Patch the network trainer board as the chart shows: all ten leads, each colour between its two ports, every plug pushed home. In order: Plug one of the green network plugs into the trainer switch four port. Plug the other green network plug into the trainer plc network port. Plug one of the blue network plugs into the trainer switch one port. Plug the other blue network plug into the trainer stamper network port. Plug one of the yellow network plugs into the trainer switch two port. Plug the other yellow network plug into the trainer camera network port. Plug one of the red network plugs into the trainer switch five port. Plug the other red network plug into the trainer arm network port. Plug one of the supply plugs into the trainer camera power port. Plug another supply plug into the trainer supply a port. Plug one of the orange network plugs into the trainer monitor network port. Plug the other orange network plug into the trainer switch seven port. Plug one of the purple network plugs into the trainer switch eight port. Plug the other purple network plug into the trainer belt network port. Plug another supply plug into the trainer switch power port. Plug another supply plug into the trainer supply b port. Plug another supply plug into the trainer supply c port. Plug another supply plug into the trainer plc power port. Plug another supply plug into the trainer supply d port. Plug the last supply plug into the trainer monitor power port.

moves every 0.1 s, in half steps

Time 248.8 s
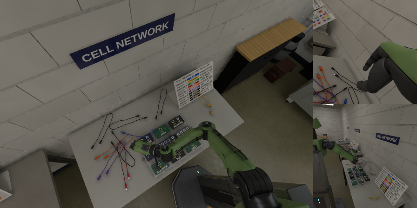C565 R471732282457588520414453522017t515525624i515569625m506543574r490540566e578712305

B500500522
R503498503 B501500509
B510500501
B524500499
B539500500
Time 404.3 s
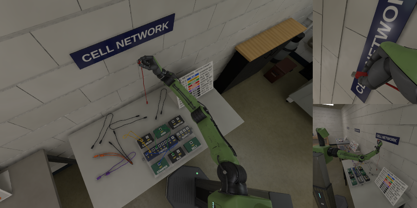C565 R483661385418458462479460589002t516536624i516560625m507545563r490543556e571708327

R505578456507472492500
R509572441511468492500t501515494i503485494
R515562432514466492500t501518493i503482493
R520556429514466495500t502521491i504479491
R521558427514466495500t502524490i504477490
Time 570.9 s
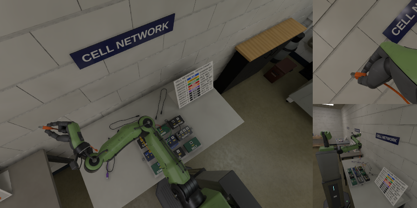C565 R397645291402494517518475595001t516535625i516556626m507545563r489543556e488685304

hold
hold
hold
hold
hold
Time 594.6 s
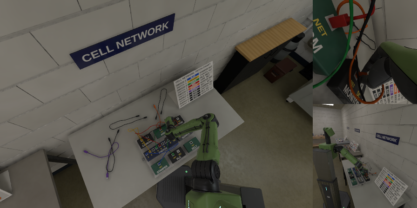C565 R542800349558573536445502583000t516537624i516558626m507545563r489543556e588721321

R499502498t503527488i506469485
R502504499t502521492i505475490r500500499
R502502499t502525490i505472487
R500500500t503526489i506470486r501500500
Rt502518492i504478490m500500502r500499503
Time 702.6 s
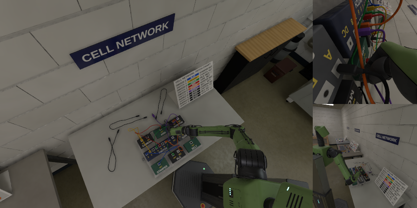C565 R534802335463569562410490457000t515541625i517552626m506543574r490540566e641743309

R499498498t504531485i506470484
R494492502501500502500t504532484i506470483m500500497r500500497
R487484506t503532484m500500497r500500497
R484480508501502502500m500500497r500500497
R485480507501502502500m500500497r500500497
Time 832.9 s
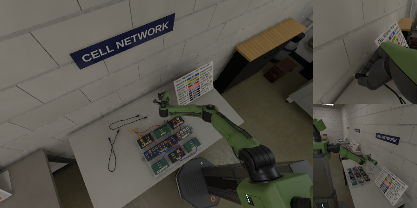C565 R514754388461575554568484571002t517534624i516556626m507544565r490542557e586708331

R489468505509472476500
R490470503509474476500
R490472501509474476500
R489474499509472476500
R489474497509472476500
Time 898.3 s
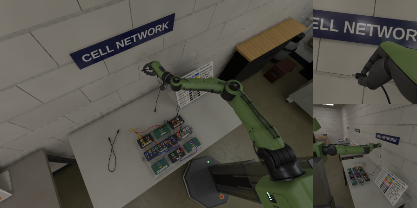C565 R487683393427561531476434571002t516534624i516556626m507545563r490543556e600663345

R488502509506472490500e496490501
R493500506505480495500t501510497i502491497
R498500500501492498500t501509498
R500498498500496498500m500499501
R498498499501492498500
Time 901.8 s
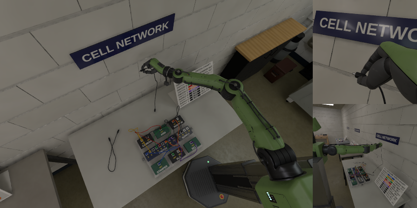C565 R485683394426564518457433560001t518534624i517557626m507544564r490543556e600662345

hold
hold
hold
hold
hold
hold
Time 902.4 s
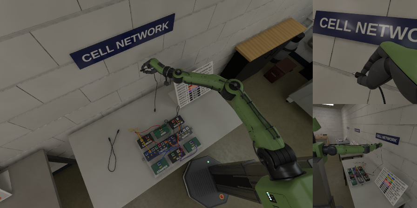C565 R485683394426564518457433560001t518534624i517557626m507544564r490543556e600662345

Rt499509498
hold
hold
hold
hold
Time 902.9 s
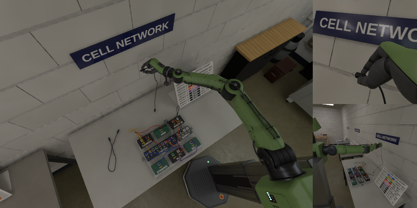C565 R485683394426564518457433560001t517534625i517557626m507544564r490543556e600662345

hold
hold
hold
hold
hold
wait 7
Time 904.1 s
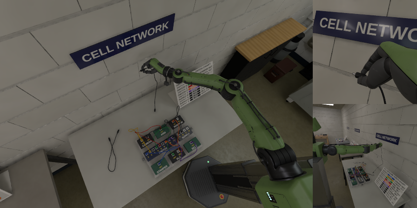C565 R485683394426564518457433560001t517534625i517557626m507544564r490543556e600662345

hold
hold
hold
hold
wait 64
Rt501510497
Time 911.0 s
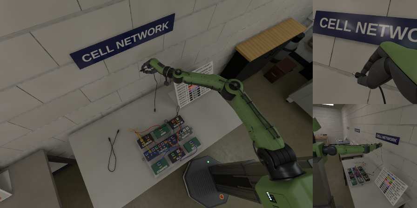C565 R485683394426564518457433560001t517534625i517557626m507544564r490543556e600662345

hold
Ri501493498
hold
hold
hold
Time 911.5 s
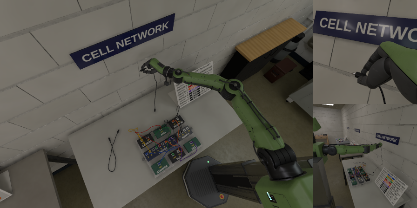C565 R485683394426564518457433560001t517535625i517558626m507544564r490543556e600662345

Rt500508497i501491497
hold
hold
hold
hold
hold
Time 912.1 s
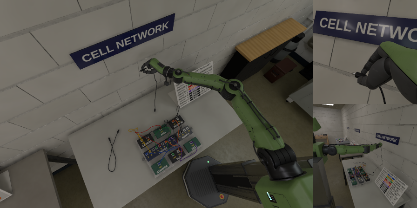C565 R485683394426564518457433560001t517535624i516557626m507544564r490543556e600662345

hold
hold
hold
hold
hold
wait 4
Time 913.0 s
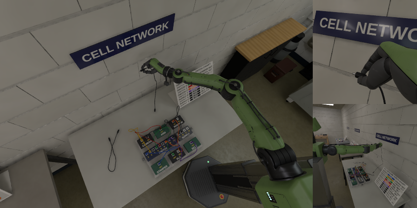C565 R485683394426564518457433560001t517535624i516557626m507544564r490543556e600662345

R501496498507486496500
R503494497513470493500
R507494496515464492500
R513494493515466492500
R515492488515466494500
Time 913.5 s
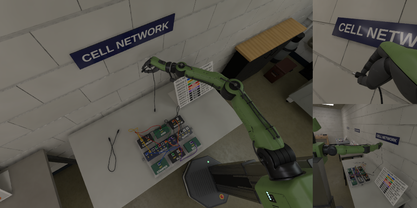C565 R487681393427568506439430538001t517535624i516557626m507544564r490543556e600661344

R521496484516466496500
R526504481516464496500
R528506480516464496500
R531514478516466496500t499508498i501491497
R534520473514464497500t499510497i501489496m500500499
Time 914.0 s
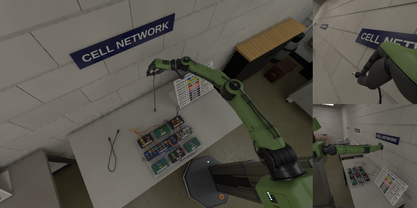C565 R495684387429570493429429506001t517535624i516557626m507544564r490543556e600662345

R538524470514464498500t500511497i502487496
R539528467514464498500t500513496i502486495
R541530465514464498500t501515495i503484494
R542530462514464498500t501517494i503483493
R544530462514464498500t501518494
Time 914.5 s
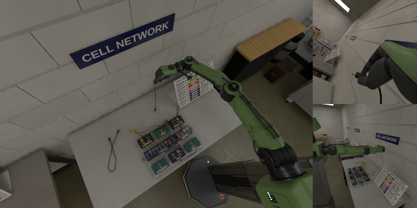C565 R506692377434573480433431473001t517535624i516556626m507544563r490543556e601665345

R545528460513462501500i503483493
R547526459511462501500
R547526459511462501500
R545526458511462503500
R545526458511462503500
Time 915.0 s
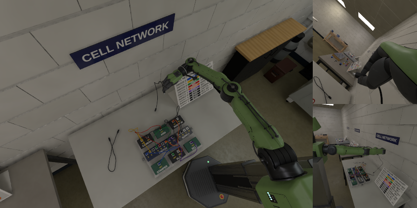C565 R519699366441574467449435444000t517535624i516556626m507544563r490543556e601668345

R545524458509462504500
R545524460509462504500
R547524459510462506500
R545524458508462506500
R547530457506462507500
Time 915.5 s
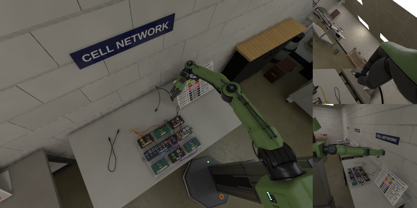C565 R531706355451574454476438425000t517535624i516556626m507544563r490543556e602669345

R549538457506464509500t500515495i502485494m500501500r500500499
R549544459507464511500t500517494i503483493
R553552458505464513500t500518494
R557568457503466514500t500515495i503485494
R557574457504468517500t501517494i503483493
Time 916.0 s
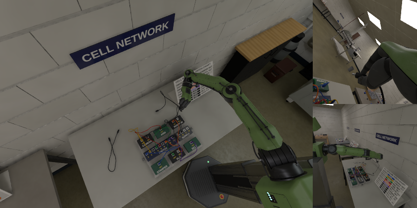C565 R546722343459571443509441420001t516535624i517556626m507545563r490543555e605672345

R557580457505472519500t501518494
R555582457507478521500
R552588462512484524500
R549590467519488524500
R541588475523492525500
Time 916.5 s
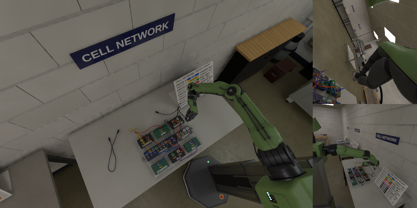C565 R560745333453568444534456417001t516535624i517556626m507545563r490543555e611675347

R531582484527494526500
R524576488529496526500
R518570491531496523500
R519568493531496523500
R517566494530500519500
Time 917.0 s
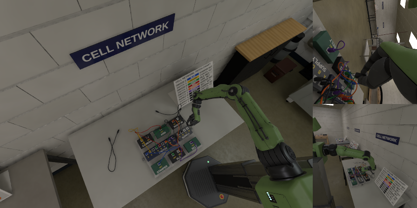C565 R566765331438568461544489411001t516535624i517556626m507545563r490543555e616675347

R515564494524512513500
R511560493516526506500
R504552493507530502500
R502540493502528501500
R501522496502518500500t503518494
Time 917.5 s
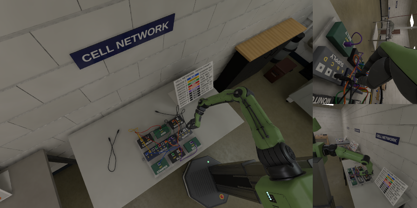C565 R567779330429568482523499403001t516535624i517556626m507545563r490543555e626682347

Rt502515495i501485494
Rt502513496i501487495
Rt501508497i500492497
R500500500r500500501
hold
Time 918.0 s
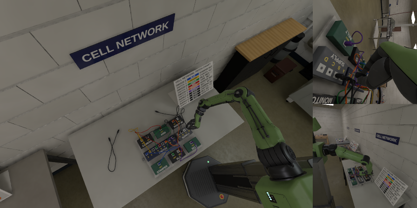C565 R567779330429568484522500402002t517534624i516557626m507545563r490543556e627683347

hold
hold
hold
R502504501502498514500
R505508503504498526500
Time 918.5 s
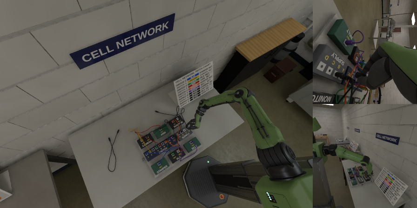C565 R567780330424564484523503403002t517534624i516557626m507545563r490543556e629684346

R505516503505502528500
R504524501506510525500
R501536498504520516500
R500542494501526506500
R500542494500524500500t499509498i501491497
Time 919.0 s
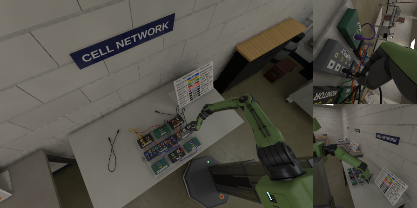C565 R568788330414552499507509401002t517534624i516557626m507545563r490543556e640696341

R501538496500522500500
R499532496500520500500
R499526496501516498500
R501520496500512498500
R501516496500508500500
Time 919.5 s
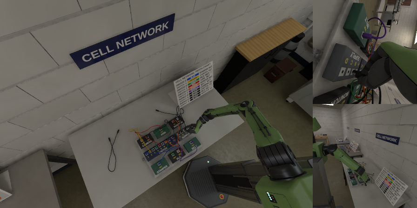C565 R568795330416552511492508401002t517534625i516557626m507545563r490543556e645704336

R500510498500504500500
hold
hold
hold
hold
R496500499498504490500
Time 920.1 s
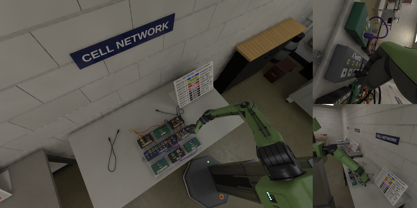C565 R568796330416553513490508401002t517534625i516557626m507545563r490543556e645705335

R491502498496510483500
R489502499495512481500
R491500498496510483500
R496500499498506490500
R500500498499502496500
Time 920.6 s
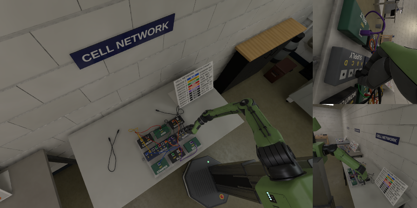C565 R566797330425564518482507402002t517534625i516557626m507545563r490543556e643702337

hold
hold
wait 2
R498502500
R498504500500502500500
R500506500500504500500
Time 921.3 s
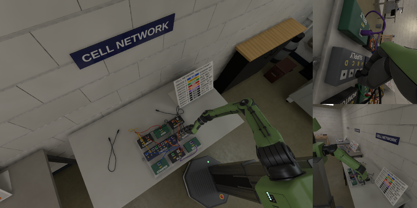C565 R566797330426565518482507402002t517534625i516557626m507545563r490543556e643702338

R500506498500504502500
hold
R502502500500502500500
R500504502
R501504504502502500500
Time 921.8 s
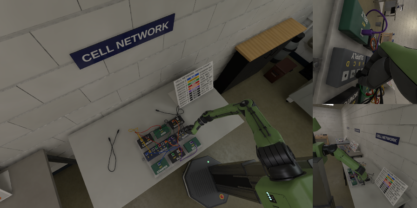C565 R566798329426564520480507402002t515534625i516557626m507545563r490543556e644703336

R501502504502502500500t502510497i502490497
R500502502t502512496i502488496
Rt502514496i502486495
Rt502515495i503484494
Rt502517494i503481493
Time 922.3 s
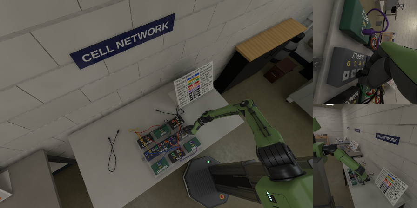C565 R566798330426564520479507402001t516535624i516557626m507545563r490543556e644704336

R504502501
R507502502500500500500t503517494r500500499
R507502502i503482493
R507502502
R507502502
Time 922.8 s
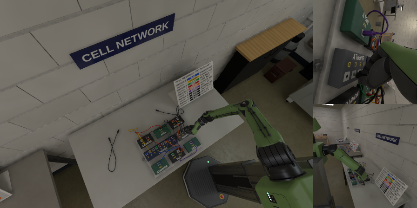C565 R567798329426564520480507402001t516535624i516557626m507545563r490543555e644704336

hold
hold
hold
R503502505
R506504507t504525490i506473487r500500501
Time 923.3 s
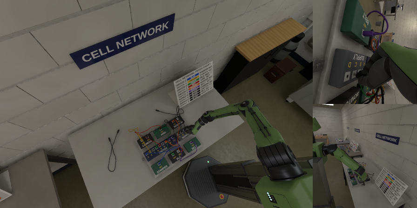C565 R567798330426564520480507402001t516535624i516557626m507545563r490543555e645704336

R506508509t504532484i507466481
R506512507502504500500t504533484
R504512509502506500500i507466480
R505512511501506498500
R503512512501506498500r500500499
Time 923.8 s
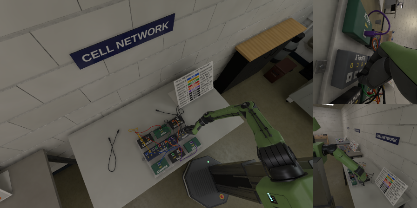C565 R568800330425563522477507403000t516537624i516557626m507545563r490543556e645705335

R503514514
R503514512501504498500
R504512509501504498500
R506512509
hold
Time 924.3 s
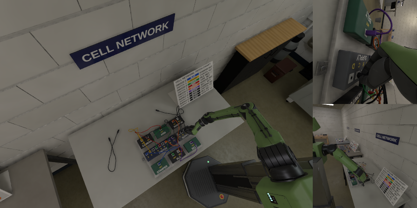C565 R567801330426563523475506403000t514537624i516557626m507545563r490543555e646707334

hold
Rt505532484
R504508509
R503502505501500496500
R500498502501496496500
R500498500
R502498500
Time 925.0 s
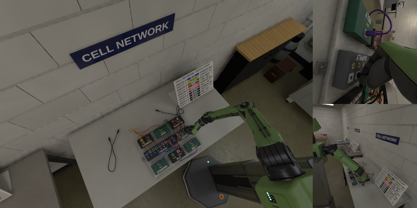C565 R567801330426564522477507403000t515537624i516557626m507545563r490543555e645706335

R502500501
R503504503502502500500
R502502501
R502500501t503525489i505473487
R502500501t501509497i502490497
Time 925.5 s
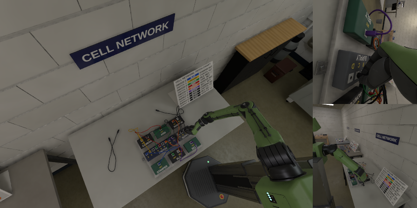C565 R567800330426564522477507403000t515537624i516557626m507545563r490543555e645706335

R502500501500500500500t500499500i500501500
Rt500498500i500502500
Rt500497500i499503500
Rt500496500i499503500
Rt500496500i499504499m500498503r500498504
